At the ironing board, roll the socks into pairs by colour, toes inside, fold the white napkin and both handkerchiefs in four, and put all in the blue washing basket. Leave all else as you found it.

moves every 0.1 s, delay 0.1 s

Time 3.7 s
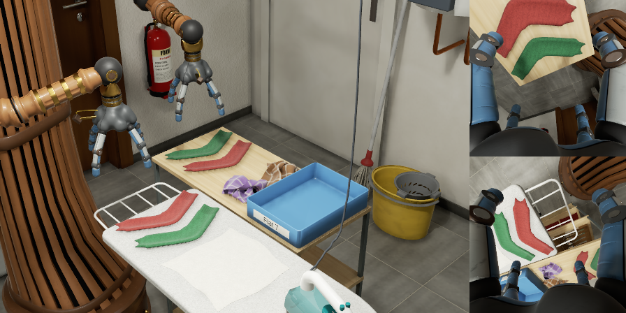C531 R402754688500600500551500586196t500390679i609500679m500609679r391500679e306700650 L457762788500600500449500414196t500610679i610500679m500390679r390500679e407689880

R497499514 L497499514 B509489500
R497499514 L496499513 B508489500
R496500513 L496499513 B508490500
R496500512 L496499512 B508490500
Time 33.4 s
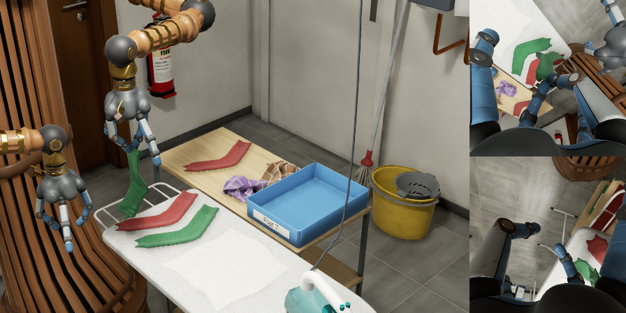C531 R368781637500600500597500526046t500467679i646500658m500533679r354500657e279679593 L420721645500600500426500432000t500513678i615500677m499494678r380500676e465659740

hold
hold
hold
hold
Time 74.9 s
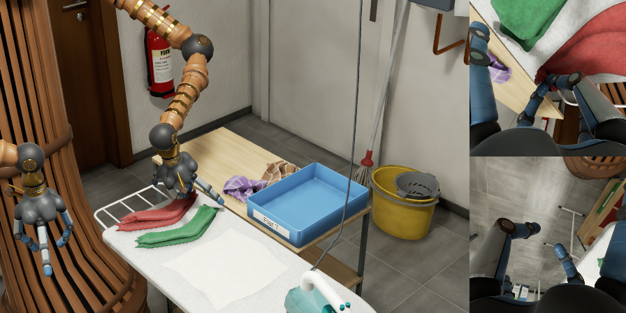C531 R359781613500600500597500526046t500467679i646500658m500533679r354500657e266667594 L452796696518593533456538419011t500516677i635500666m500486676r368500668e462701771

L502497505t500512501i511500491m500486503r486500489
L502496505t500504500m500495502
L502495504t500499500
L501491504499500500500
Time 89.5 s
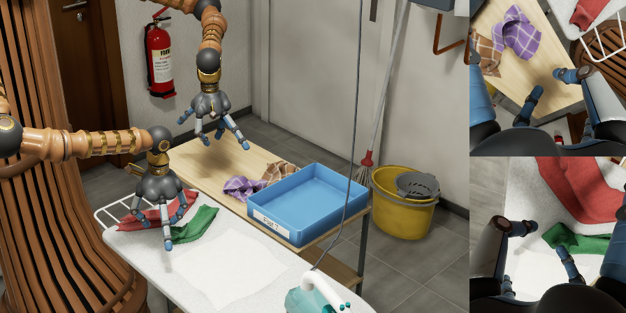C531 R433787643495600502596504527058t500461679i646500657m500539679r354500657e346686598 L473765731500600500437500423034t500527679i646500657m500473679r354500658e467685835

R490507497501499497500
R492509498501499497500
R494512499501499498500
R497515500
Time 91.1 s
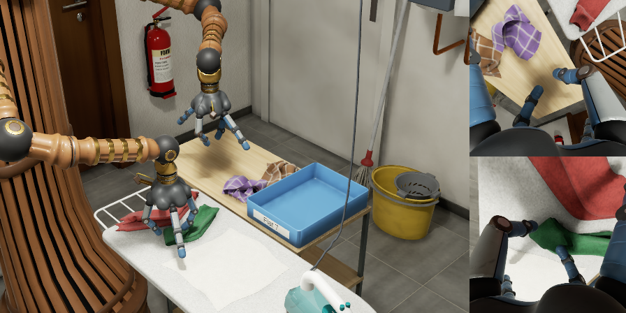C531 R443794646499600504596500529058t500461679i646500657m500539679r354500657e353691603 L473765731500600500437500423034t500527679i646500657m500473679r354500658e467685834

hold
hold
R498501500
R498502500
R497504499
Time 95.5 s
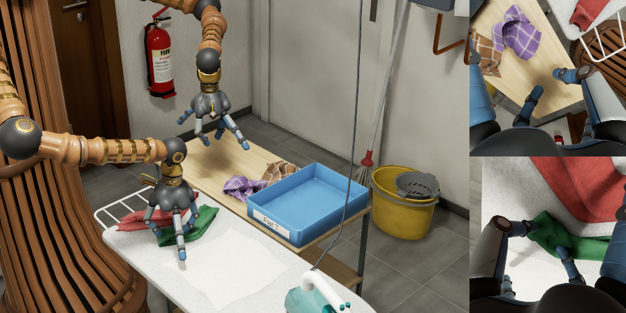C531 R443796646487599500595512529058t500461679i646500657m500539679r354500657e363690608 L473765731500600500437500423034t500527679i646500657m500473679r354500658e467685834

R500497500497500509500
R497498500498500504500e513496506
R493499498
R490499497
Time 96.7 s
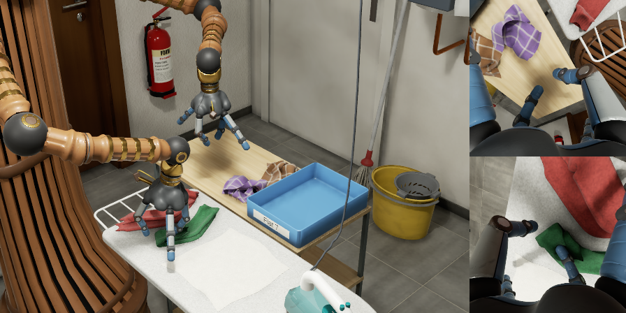C531 R434795643476597496593524529058t500461679i646500657m500539679r354500657e361689606 L473765731500600500437500423034t500527679i646500657m500473679r354500658e467686835

hold
R499498500
R500496501
R501493502
R502491502
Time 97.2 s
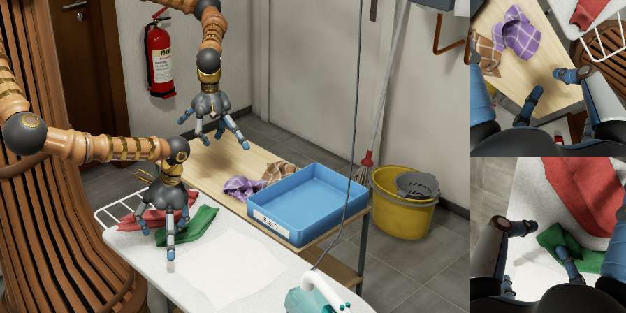C531 R434794644476597496593524529058t500461679i646500657m500539679r354500657e361688606 L473765731500600500437500423034t500527679i646500657m500473679r354500658e467686835

R505494502
R508497504
R510499505e514498508
R512499504e515497509
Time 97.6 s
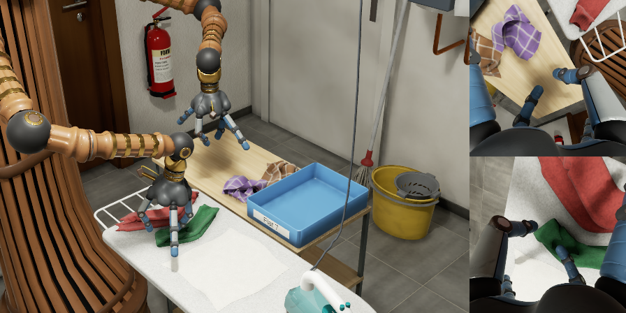C531 R438792645476597496593524529058t500461679i646500657m500539679r354500657e365687608 L473765731500600500437500423034t500527679i646500657m500473679r354500658e467685835

R513499504
R513499504
R512499504
R510500503
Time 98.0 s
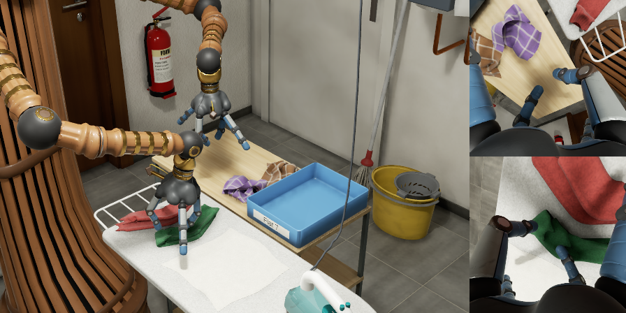C531 R444792647476597496593524529058t500461679i646500657m500539679r354500657e370687612 L473765731500600500437500423034t500527679i646500657m500473679r354500658e467685835

R507503503
R505507502
R503508501
R499508500
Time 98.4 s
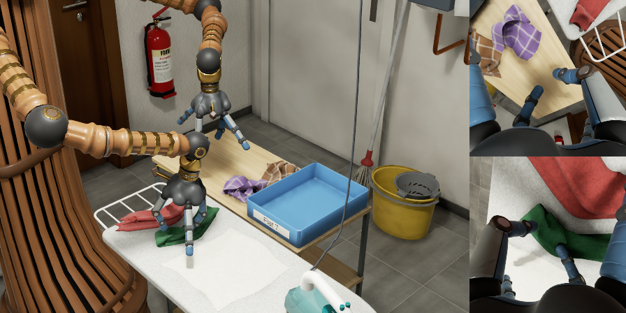C531 R447795648476597497593524529058t500461679i646500657m500539679r354500657e373688615 L473765731500600500437500423034t500527679i646500657m500473679r354500658e467685835

R493505498
R487502496
R485500496
R486499496
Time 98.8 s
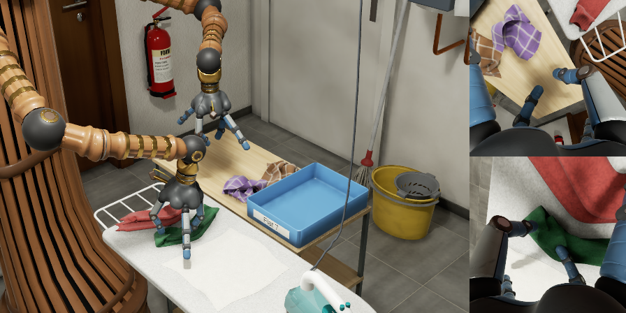C531 R443797647476597496593524529058t500461679i646500657m500539679r354500657e369690613 L473765731500600500437500423034t500527679i646500657m500473679r354500658e467685835

R487499496e494498494
R487499496
R488499496
R489499498
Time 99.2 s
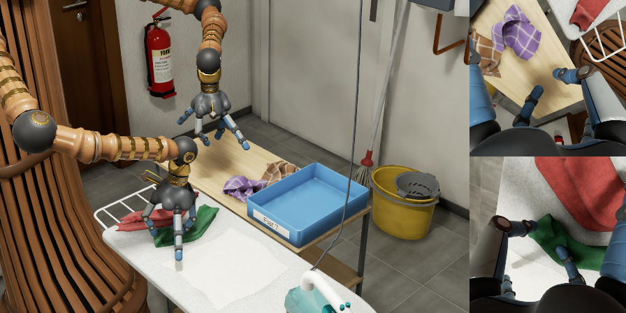C531 R438796645477597496593523529058t500461679i646500657m500539679r354500657e365689609 L473765731500600500437500423034t500527679i646500657m500473679r354500658e467685835

R492499498
R495499499
hold
hold
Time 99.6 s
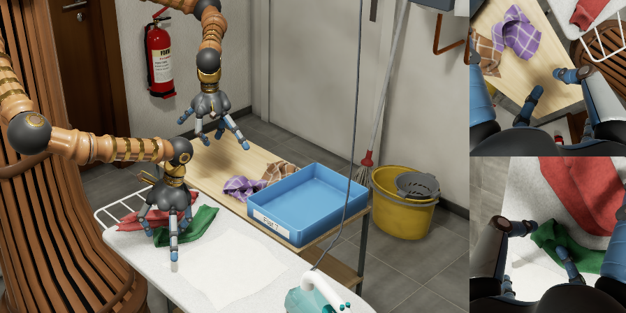C531 R436796644476597496593524529058t500461679i646500657m500539679r354500657e363689608 L473765731500600500437500423034t500527679i646500657m500473679r354500658e467685835

R499499500
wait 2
R498497500500500499500t500503500m500497500
R498495500501501497500t500509500m500491500
R497492500502502494500t500504500m500497500
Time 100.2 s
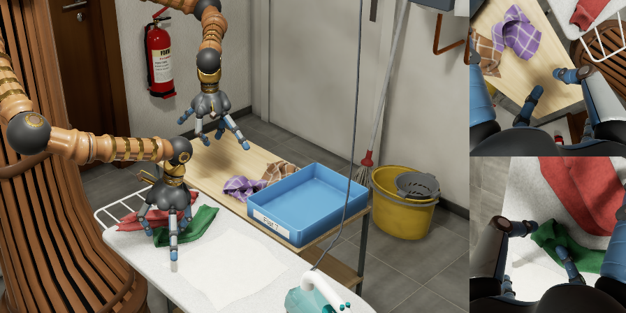C531 R436795644478598497593522528052t500465679i646500657m500536679r354500657e362689607 L473765731500600500437500423034t500527679i646500657m500473679r354500658e467685835

R496489500503503491500t500507497i497500503m500489496r502500502
R494490500503504489500t500502500i499500500m500497500r501500500
R493494500504503488500t500504501m500496501
R493497499504502486500m500499502r499500499e464505488
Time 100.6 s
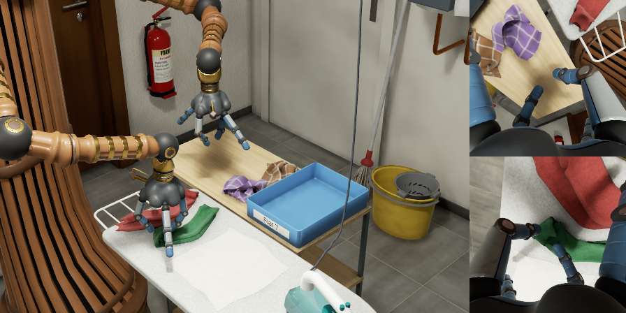C531 R435792645494600502597506524040t500470679i643500660m500530679r357500661e349690601 L473765731500600500437500423034t500527679i646500657m500473679r354500658e467685835

R493499499504501485500t500502499m500497499r497500497
R492501499504501485500t500511495i502500498m500483492r498500498
R492501498504501485500t500501500i505500495m500498500r496500497
R492501498504500485500t500504499i504500496m500495498r497500497
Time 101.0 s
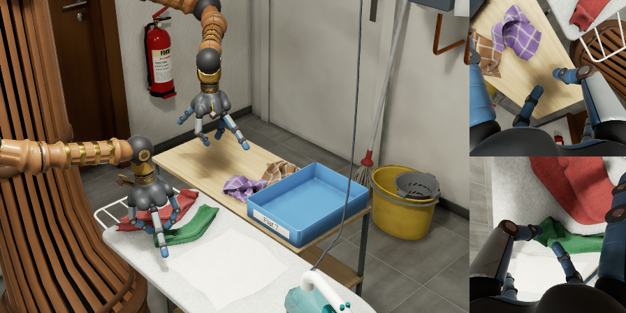C531 R433792644516598507596482522023t500478676i640500663m500520675r359500662e330694597 L473765731500600500437500423034t500527679i646500657m500473679r354500658e467685835

R493502498504500486500t500506497i501500499m500492496r501500500
R494504499504500487500t500497501i506500494m500505502r497500498
R495506500503501487500
R496509500503501489500
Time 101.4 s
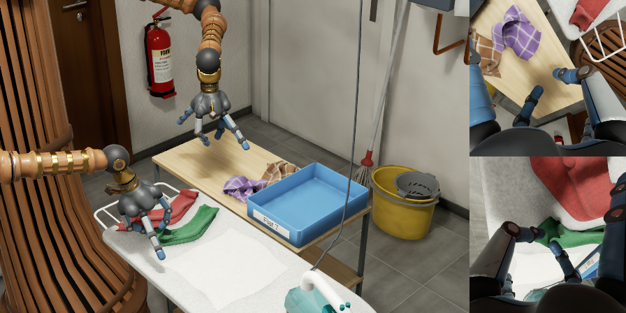C531 R431794644536592512590462521028t500475677i639500663m500523677r356500659e312700599 L473765731500600500437500423034t500527679i646500657m500473679r354500658e467685834

R497509500502500491500
R498507500501500494500
R498505501501500497500
hold
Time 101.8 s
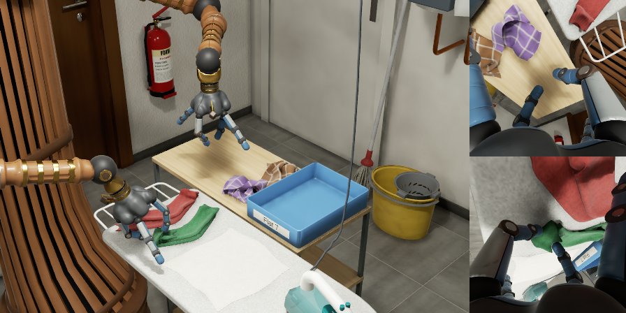C531 R431797644545588514586453520035t500473678i640500663m500527679r354500658e305704602 L473765731500600500437500423034t500527679i646500657m500473679r354500658e467685834

hold
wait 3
R500499501
hold
hold
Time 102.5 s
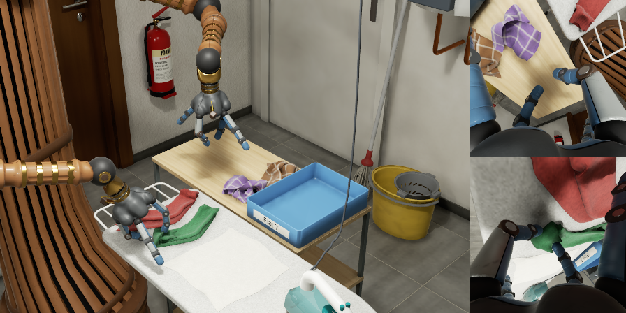C531 R431797644545588514586453519035t500473678i640500663m500527679r354500658e305704602 L473765731500600500437500423034t500527679i646500657m500473679r354500658e467685834

hold
R499498501500500499500
R499496501
R500494501500500498500
R502493501500500497500
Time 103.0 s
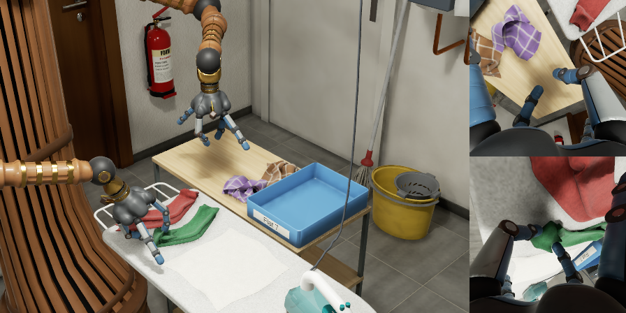C531 R431796644546588514586452519035t500473678i640500663m500527679r354500658e303704602 L473765731500600500437500423034t500527679i646500657m500473679r354500658e467685834

R503495501
R504497501501501499500
R505499502
R506500503
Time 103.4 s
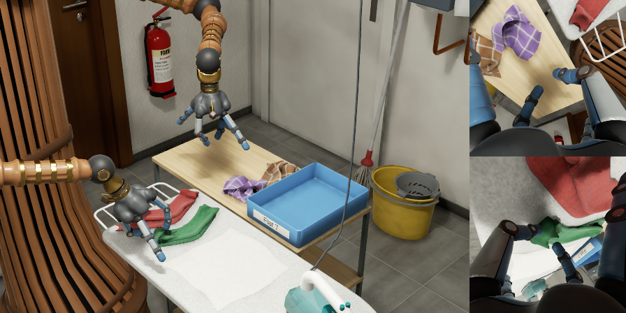C531 R433794644548586515585450518035t500473678i640500663m500527679r354500658e304705602 L473765731500600500437500423034t500527679i646500657m500473679r354500658e467685834

R505500503
R503500502e508498498
Re506497497
hold
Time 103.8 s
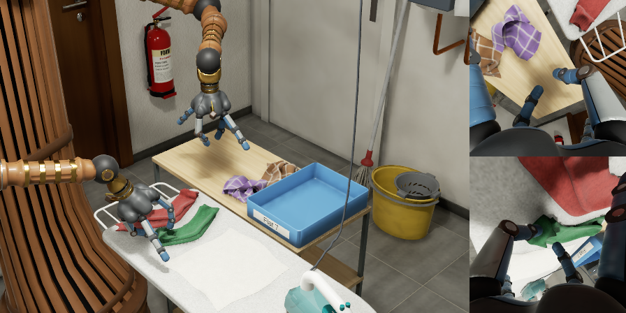C531 R435795645548586515585450518035t500473678i640500663m500527679r354500658e306705602 L473765731500600500437500423034t500527679i646500657m500473679r354500658e467685834

hold
hold
hold
R501501501t500504500m500496500
R502503501501500500500
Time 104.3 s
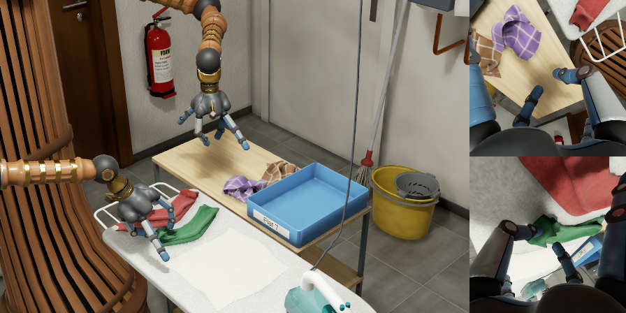C531 R435795645548586515585450518034t500474679i640500663m500526679r354500658e307705602 L473765731500600500437500423034t500527679i646500657m500473679r354500658e467685834

R501503501t500504500m500495500
R500503501501499500500t500504500m500495500
R500504501t500504500m500495500
R500503500t500504500m500495500
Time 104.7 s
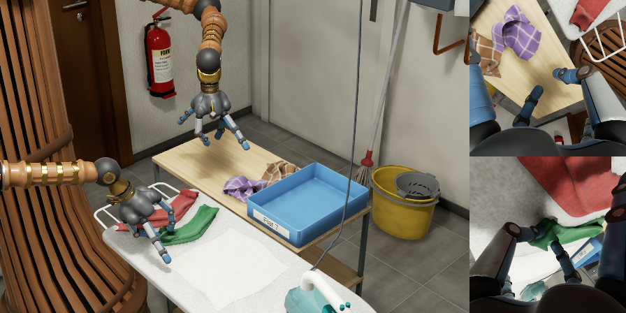C531 R436797645548586517584450518022t500479679i640500663m500521679r354500658e308705602 L473765731500600500437500423034t500527679i646500657m500473679r354500658e467685834

R500502501t500504500m500495500
R500502501t500504501m500495500
Rt500504501m500495500
Rt500504501m500494500
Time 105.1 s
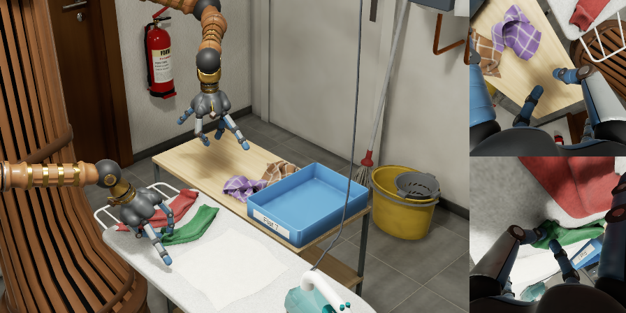C531 R436798645548586517585450518011t500485679i640500663m500515679r354500658e308705602 L473765731500600500437500423034t500527679i646500657m500473679r354500658e467685834

R500501501t500505500m500494500
Rt500505500m500494500
Rt500505500m500493500
R499500500t500506500m500492501
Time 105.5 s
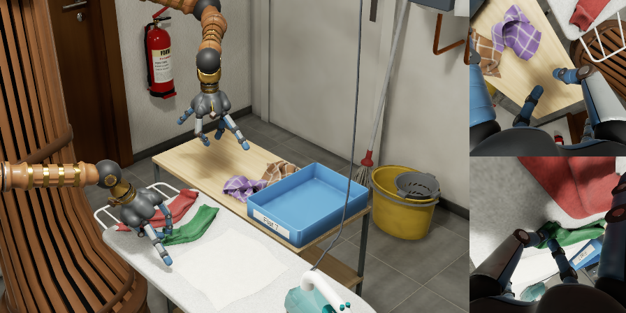C531 R437798645548586517585450518002t500490680i640500663m500511681r354500658e308706603 L473765731500600500437500423034t500527679i646500657m500473679r354500658e467685834

Rt500507499m500491499
Rt500506499m500492497
Rt500513493i504500497m500476488r503500503
Rt500523485i501500500m500463477r507500506
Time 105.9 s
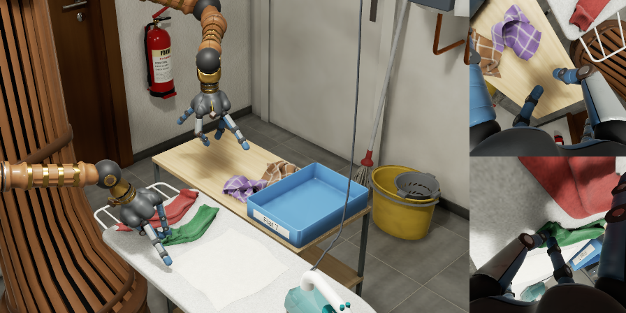C531 R436798645548586517584450518000t500491681i641500662m500510683r355500658e308705602 L473765731500600500437500423034t500527679i646500657m500473679r354500658e467685834

R500498501499500502500t500529480i496500503m500453468
R500495501499500504500i491500507r508500506
R502491501498500507500i492500506r508500506
R503487502497500510500i495500503r508500506
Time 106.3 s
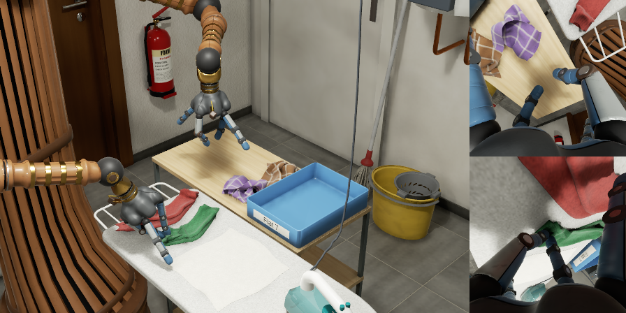C531 R437796645543589515587455519000t500490682i632500669m500507682r364500665e312703601 L473765731500600500437500423034t500527679i646500657m500473679r354500658e467685834

R505485502497499513500t500531479i498500501r508500505
R506484502496499515500r508500505
R507484503496499516500i503500498r508500505
R506487503496499515500r508500505
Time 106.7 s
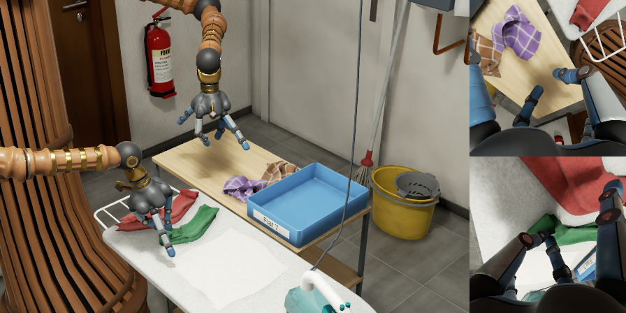C531 R439790646523597511595475521000t500489682i625500674m500506682r373500672e330695598 L473765731500600500437500423034t500527679i646500657m500473679r354500658e467685834

R504491502497499509500r508500504
R501496501499500503500r505500502
Ri503500498r503500501
Rr504500501
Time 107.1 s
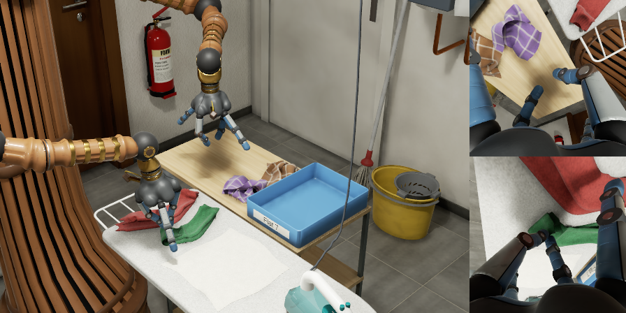C531 R440788646515599509596484522000t500489682i626500673m500506682r381500676e337692598 L473765731500600500437500423034t500527679i646500657m500473679r354500658e467685835

hold
hold
hold
R499500500
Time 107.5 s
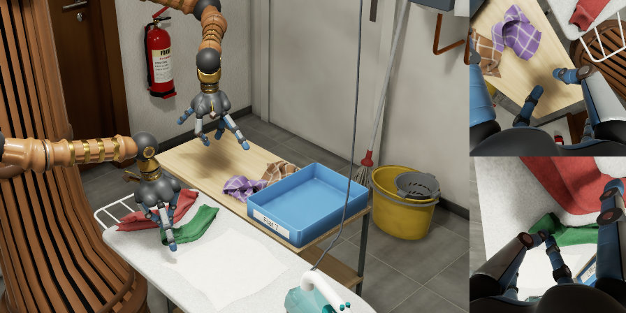C531 R440788646515599509596484522000t500489682i626500673m499506682r385500677e337692598 L473765731500600500437500423034t500527679i646500657m500473679r354500658e467685834

hold
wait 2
R498500500500500501500t500527481i505500496m501462474r497500499
R496501500t500510491m501481487r488500494
R494503499499500502500t500493497i513500491m501507495r478500488
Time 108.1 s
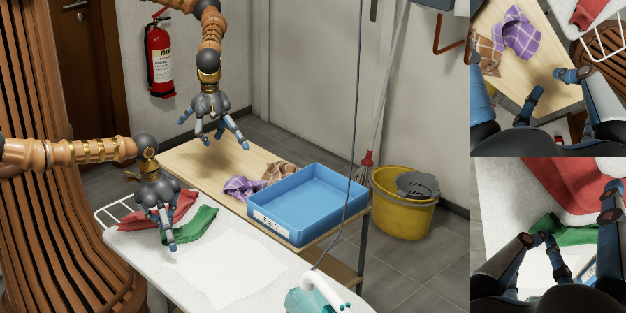C531 R439789646514599509596485522000t500489682i626500673m499506682r383500676e337692598 L473765731500600500437500423034t500527679i646500657m500473679r354500658e467685834

R493505499499501502500t500488498i521500483m501516498r479500487
R493506499499501503500t500487499m501520497r484500489
R494508500499501503500t500492500i512500490m500517500r488500491
R497509500t500498500m500507500
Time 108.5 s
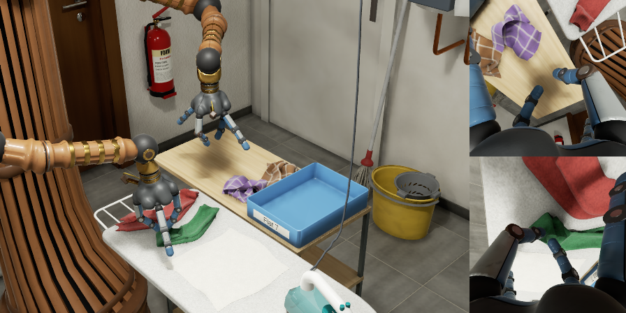C531 R436791645510599507597488522024t500477679i640500663m500520678r360500663e338693599 L473765731500600500437500423034t500527679i646500657m500473679r354500658e467685834

R498511500500500501500t500501500i503500497m500500501
R498511500500500501500i504500496
R499511500500500501500i504500496e508502504
R499510500i503500497
